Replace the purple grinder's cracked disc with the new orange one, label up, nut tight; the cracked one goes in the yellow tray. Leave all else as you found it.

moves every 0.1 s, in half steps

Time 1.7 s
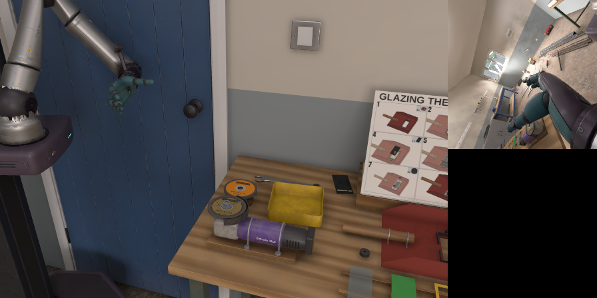C528 R438603527569486429431517429096t515488623i521606624m504606625r487607622l472604602e366542579

R499500498
R496498497
R495498498 B501500500
R491498500 B503499500
R489500501 B504498500
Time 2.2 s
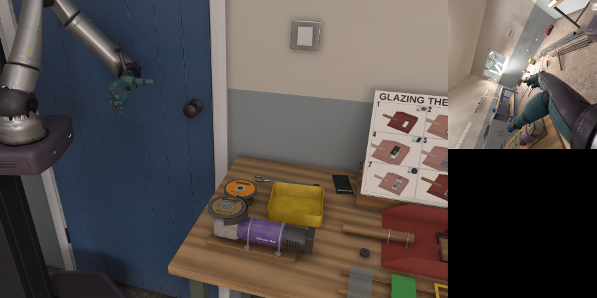C528 R438603527569486429431517429096t515488623i521606624m504606625r487607622l472604602e366542578

R487500502 B506498500
R482500505 B507498500
R480500508 B508497500
R477500507 B509496500
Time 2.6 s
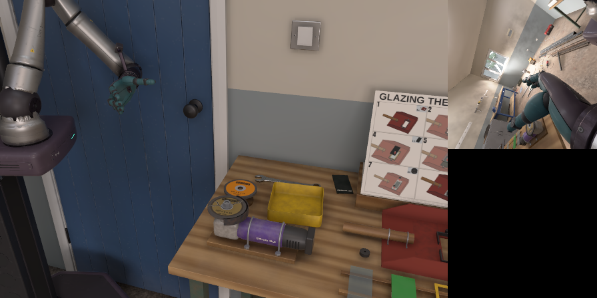C528 R438603527569486429431517429096t515488623i521606624m504606625r487607622l472604602e367541577

R474500507 B510496500
R472500507 B512496500
R470500511 B513496500
R467498510 B513495500
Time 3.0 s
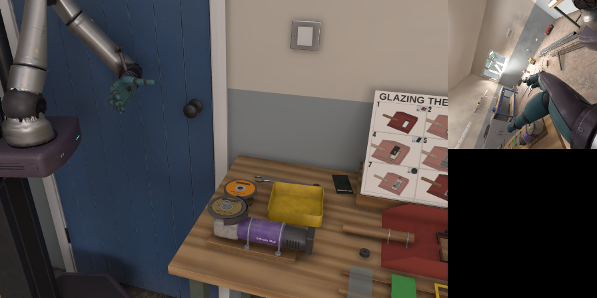C528 R439603527569486429431517429096t515488623i521606624m504606625r487607622l472604602e369540574

R465498511 B514495499
R461498511 B515495499
R462500513 B515495500
R461500516 B515494500
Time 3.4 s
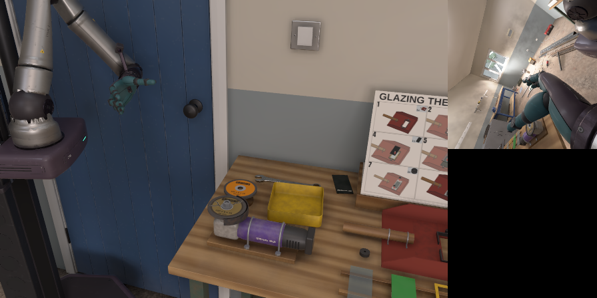C528 R439603527569486429431517429096t515488623i521606624m504606625r487607622l472604602e372539570

R458500515 B516494500
R457500513 B517494500
R460500514 B517494500
R460500514 B517494500
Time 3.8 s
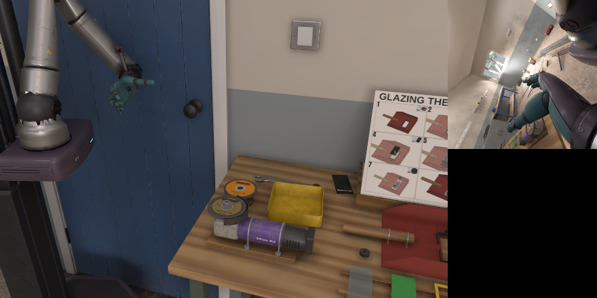C528 R439603526569486429431517429096t515488623i521606624m504606625r487607622l472604602e376537565

R460498514 B516494500
R458498515e477496494 B516495500
R458498515 B516495500
R460500514 B515495500
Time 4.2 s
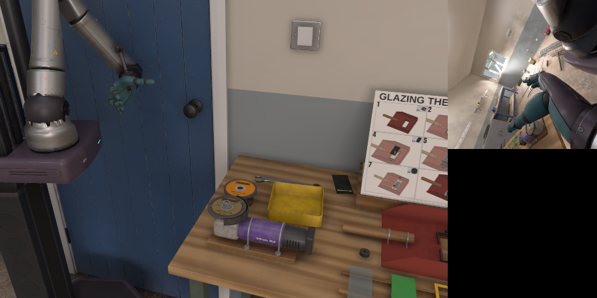C528 R439603527569486429431517429096t515488623i521606624m504606625r487607622l472604602e379536561

R463500512 B515494499
R463500510 B514495499
R465500511 B514495500
R467500510 B512496500
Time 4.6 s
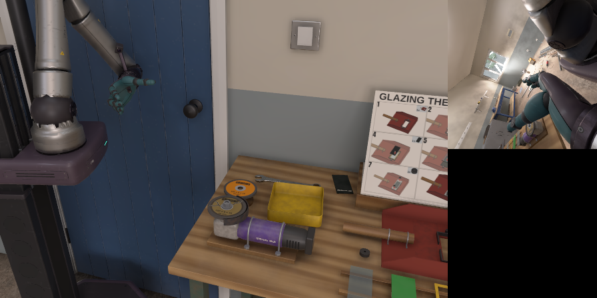C528 R438603526569486429431517429096t515488623i521606624m504606625r487607622l472604602e382536557

R470500511 B512496500
R472498508 B510496500
R477498507 B509496500
R478500505 B508497500
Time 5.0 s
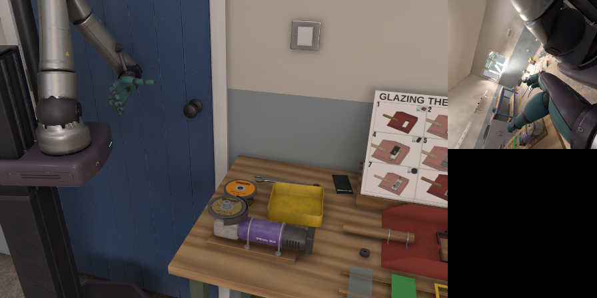C528 R438603526569486429431517430096t515488623i521606624m504606625r487607622l472604602e385535554

R480500506 B507498500
R484500504 B506498500
R488500502 B505498500
R491500500
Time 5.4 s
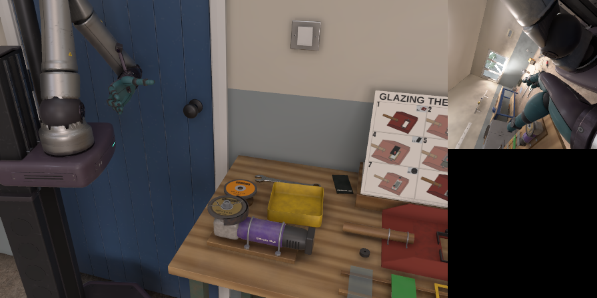C528 R438603526569486429431517430096t515488623i521606624m504606625r487607622l472604602e387535552

B501500500
R496498500
hold
hold
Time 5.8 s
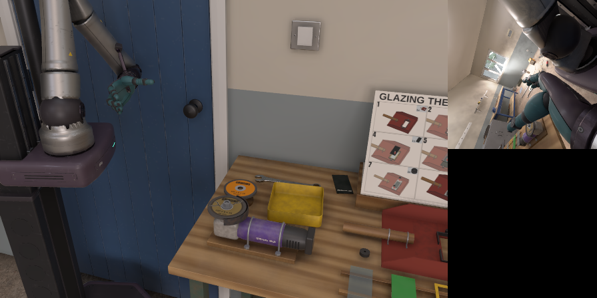C528 R438603527569486429431517430096t515488623i521606624m504606625r487607622l472604602e387535552

hold
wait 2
Ri499500500m500493500r500499500
Ri497500500m500467494r500480501l501492504
Ri495500500m501445473r501448487l503463506
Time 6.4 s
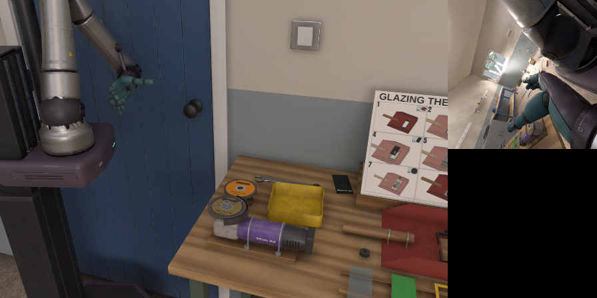C528 R438603527569486429431517430091t515488623i519606624m504582622r487592623l473598605e387535552

Ri495500500m502450457r502438457l507439486
Rm502474462r502460448l506448460
Rr502488462l504475456
Rm500498493r501499488l500497475
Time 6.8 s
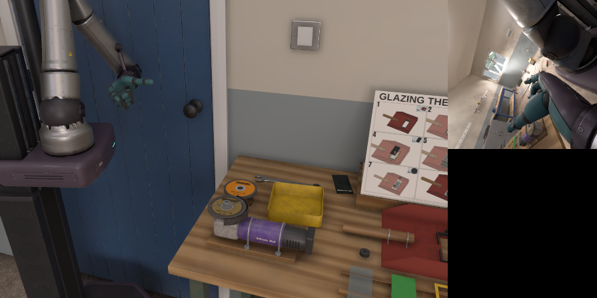C528 R438603527569486429431517430072t515488623i515605624m506544579r490540569l479538567e387535552

Rm500500494r500500498l500500492
Rr500500498l501500498
Rr500501497l500500496
Rt500501501i500498501l500501497
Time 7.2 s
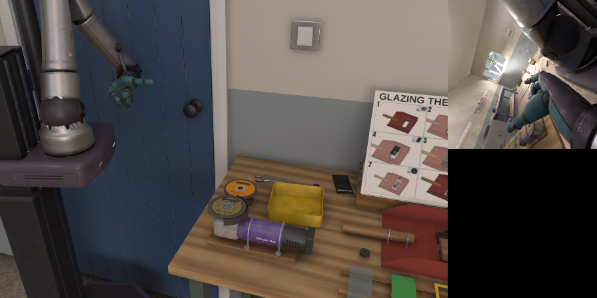C528 R438603527569486429431517430072t515488623i515605624m506544574r490540567l479539561e387535552

R505502493503504487500t500512502i500483502r500500499
R517506485509510469500t500512501
R530512475515518443500t500513501i500488500
R544516468520524422500i500491499
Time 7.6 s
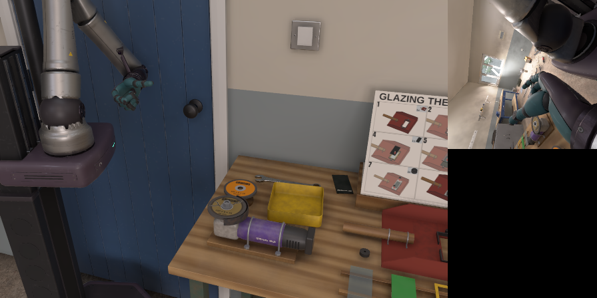C528 R440604524561477424432534435048t515502627i515588626m506544574r490540566l479539560e388536555

R552518462520528408500i500489500e524530551
R555516458519532402500t500503498i500488500e528532551
R557516457516534400500t500507499i500488500e533534551
R557514457516536400500t500510500i500495500e540534547
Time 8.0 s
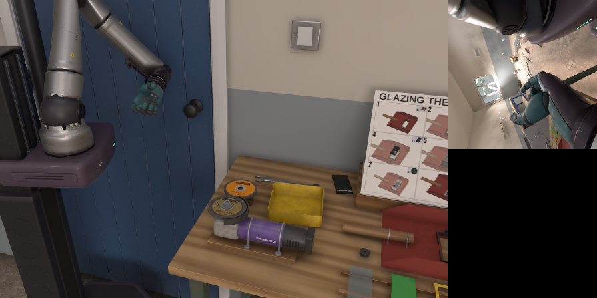C528 R448606517527460412452574452035t515509624i515573625m506544574r490540566l479539560e393541563

R558514456511538400500t500511500i500495500
R558512456508540402500t500511500i500496500
R559512454503542402500t500510500
R558510452501546402500t500504499i500494499l500500499
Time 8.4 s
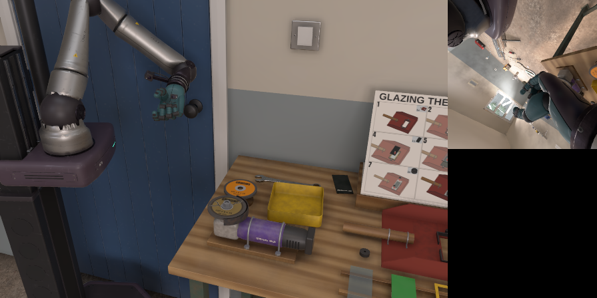C528 R456608510482461410491592462020t515522625i515569625m506544574r490540566l479539560e402548570

R557508450498548404500t501518496i502480494m500500498r500500497l500500498
R557506450496550405500t500505499i500495499m500499500r500500499l501500500e567544521
R557504450491552408500t501516496i502488496m500500498r500500498l501500499
R555504449489554409500t499494502i498512503m500500502r500500502l500500501
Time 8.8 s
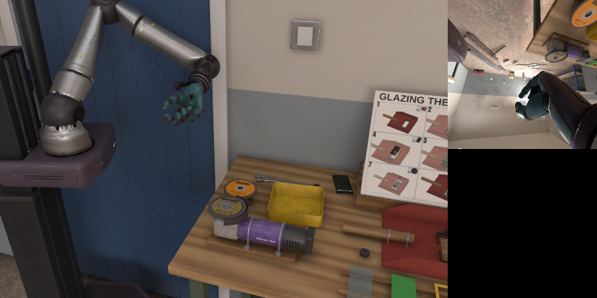C528 R465610503440480423528585456000t516535622i517555622m506544572r490540565l479539559e413555574

R554504447488558412500i499511503
R551504447486560413500m500500502r500500501
R550502445483562414500
R547502447479564416500
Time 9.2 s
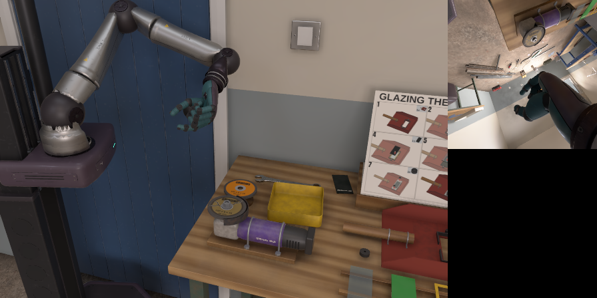C528 R473612496415512449547561436015t515526624i515568626m506544575r490540566l478539560e426561573

R546502445478566419500
R544502446477568420500e572538478
R544502446476570422500e570540475
R542502447475572425500
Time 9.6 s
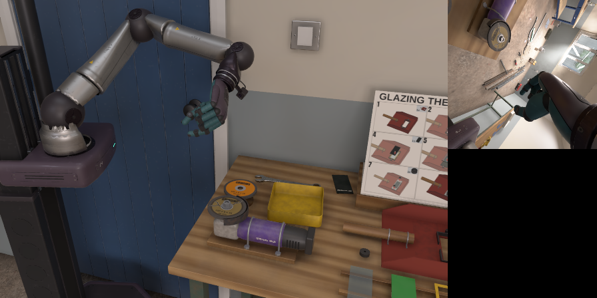C528 R480614488414548480537530412015t515525624i515568626m506544575r490540566l478539560e438567570

R539504449473574426500
R538504447472576429500
R536504448470576432500
R537504449471578434500
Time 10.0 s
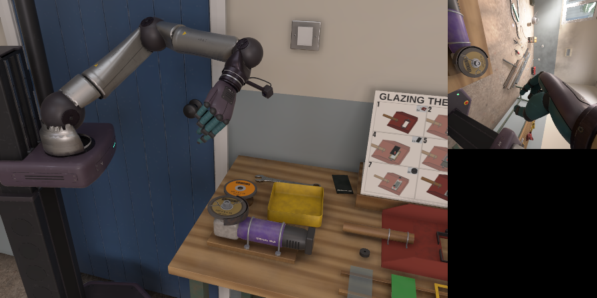C528 R488616481437577503503506400015t515525624i515568626m506544575r490540566l478539560e448573564

R535506450469580435500
R534506453468582438500e548540466
R532508454469584440500e547542465
R533508456469584440500
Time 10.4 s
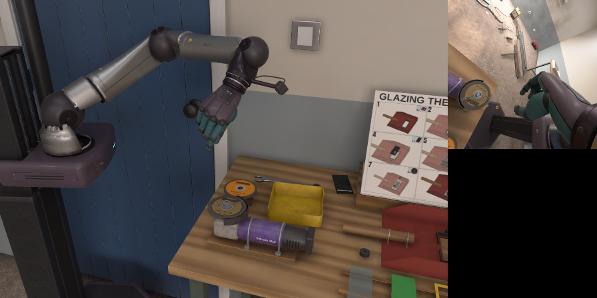C528 R496619474471595509457495410015t515525624i515568626m506544575r490540566l478539560e457579558

R531510459472578445500
R527510466474568455500
R519510476483550468500
R511506486491528482500
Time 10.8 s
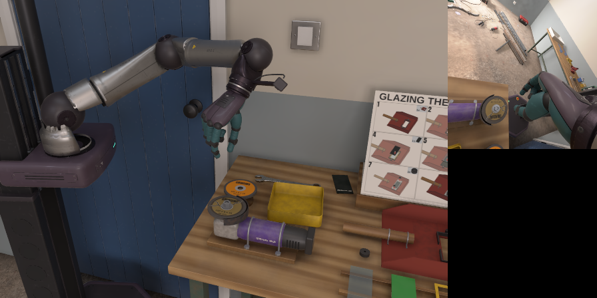C528 R501620469496600502428498431015t515525624i515568626m506544575r490540566l478539560e462583553

hold
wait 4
R496498497
R494498497
hold
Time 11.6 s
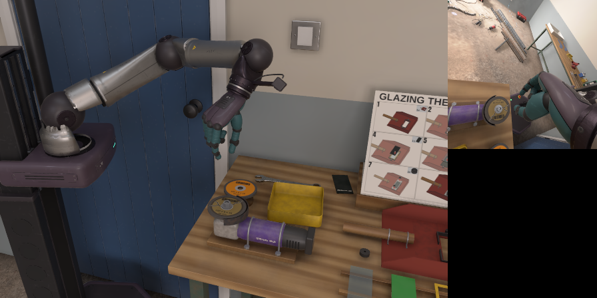C528 R502621468499600500425500434015t515525624i515568626m506544575r490540566l478539560e462584553

hold
hold
hold
R499504498
R499514498e503520501
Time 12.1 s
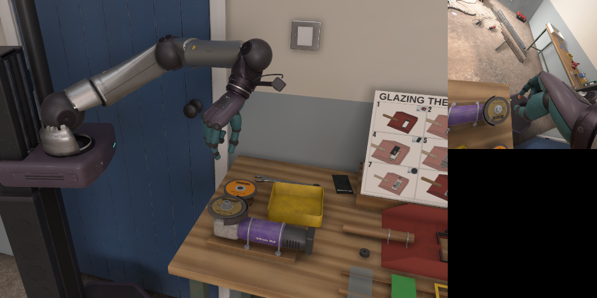C528 R501621468499600500425500434015t515525624i515568626m506544575r490540566l478539560e462584553

R497532499e503536501
R496550497e501552502
R496562497e501558502
R496560497e501558502
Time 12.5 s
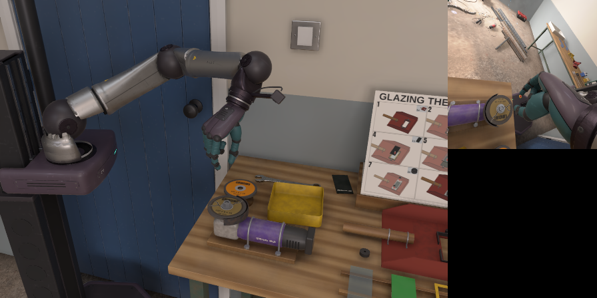C528 R501628468499600500425500434015t515525624i515568626m506544575r490540566l478539560e462590553

R499554498e501554502
R499544498e500548500
R499544498e500546500
R496542497e499544498
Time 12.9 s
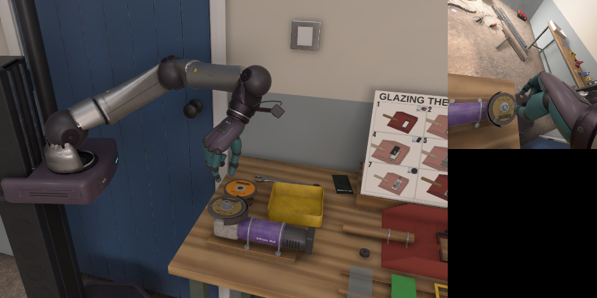C528 R501637468499600500425500434015t515525624i515568626m506544575r490540566l478539560e462599553

R496548497e500550500
R497548499e500550500
R499548498e500550500
R499542498e499546498
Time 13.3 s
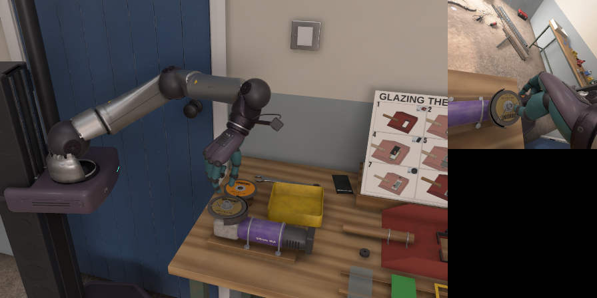C528 R501645468499600500425500434015t515525624i515568626m506544575r490540566l478539560e462607553

R499530498e498540496
hold
R496504497
hold
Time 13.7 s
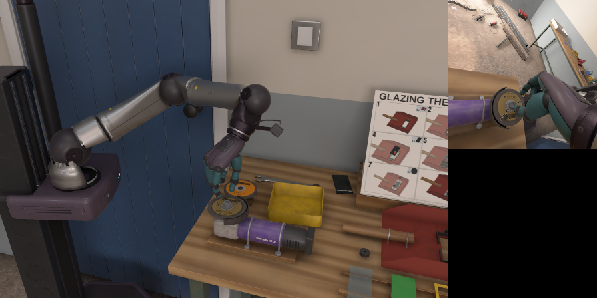C528 R501648468499600500425500434015t515525624i515568626m506544575r490540566l478539560e462612553

hold
hold
R500518504499498498500t500501500i499500500
R502534508
R503542510499496498500
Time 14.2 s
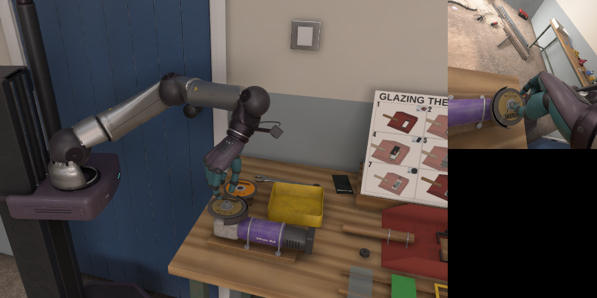C528 R501650468500600500425500434015t515526624i515568626m506544575r490540566l478539560e462612554

R501538506
R499532503
R500526500
R499516498
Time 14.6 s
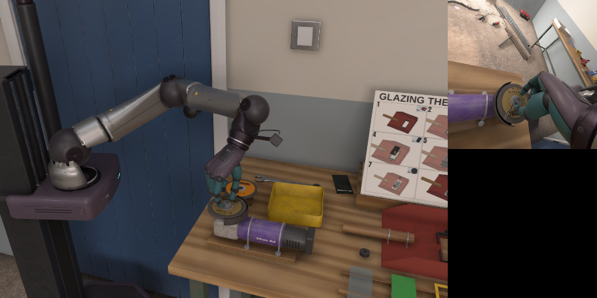C528 R502656469500600500426500433015t515526624i515568626m506544575r490540566l478539560e462615556

hold
hold
Rt500505500i501494500
hold
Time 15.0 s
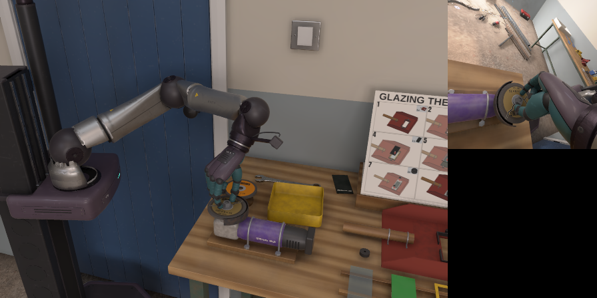C528 R502657469500600500426500433013t515527624i515567626m506544575r490540566l478539560e462615556

Rt500505500i501494500
Rt500504500i500494500
Rt500502500i500494500
Rt500503499i500496499
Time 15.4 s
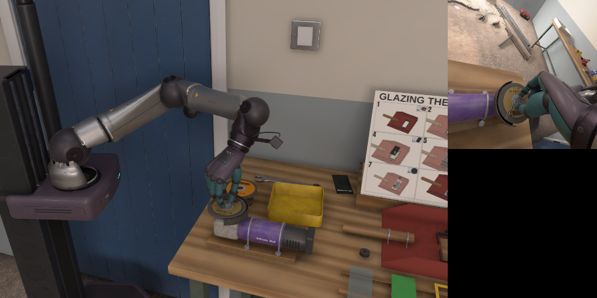C528 R502657469500600500426500433006t515531625i515560626m506544575r490540566l478539560e462615556

Rt501509497i502491496m500500498r500500498l501500499
Rt502516495i503485494m500500497r500500497l501500497
Rt502518494i503483493m500500497r500500497
Rm500500497r500500497l501500497
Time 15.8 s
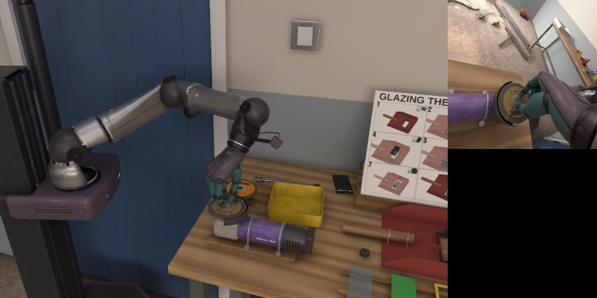C528 R502658469500600500426500433004t515533624i516559625m506544572r490540563l479539557e462615556

Rm500500497r500500497
Rm500500497r500500497l500500498
Rm500500497r500500497l500500498
hold
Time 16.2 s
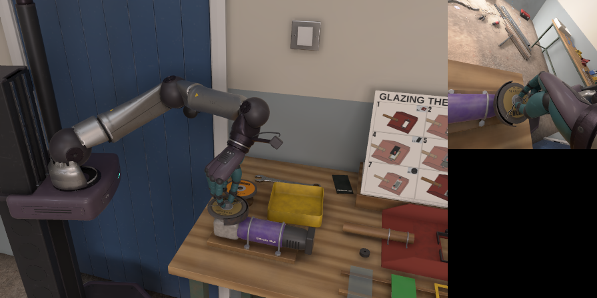C528 R502657469500600500426500433004t515533624i516559625m507544568r491540559l479539554e462615556

Rm500500497r500501498l500501498
R497498499500492500500
R497498499500480500500m500500497r499501498l500501498
R497498499500458500500e476490533
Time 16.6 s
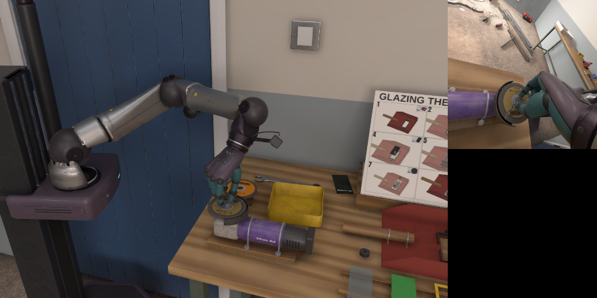C528 R502658469500600500430500428004t516533624i516559625m507544565r490541557l479540552e461615557

R497498499500432500500m500501498r499501499l500501499
R499498498500406500500
R499498498500382500500e420428555
R499498498500366500500t500516495m500500499r500502499
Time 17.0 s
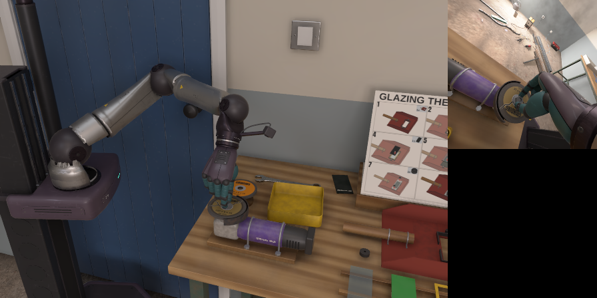C528 R502657469500600501477501403004t516533624i516559625m507545563r490542557l478541551e453608565

R497498499499358498500
R497500499499362498500
R497500499499370498500
R497502499499380498500e392324344
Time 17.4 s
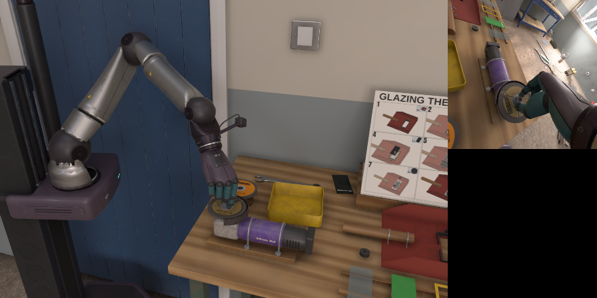C528 R502657469499600501544502410004t516533624i516559625m507545563r490543556l478541551e435582559

R496502502499390498500
R496502502499398498500
R496500502499402498500t498516495i503483494
R495500503499402498500e452456358
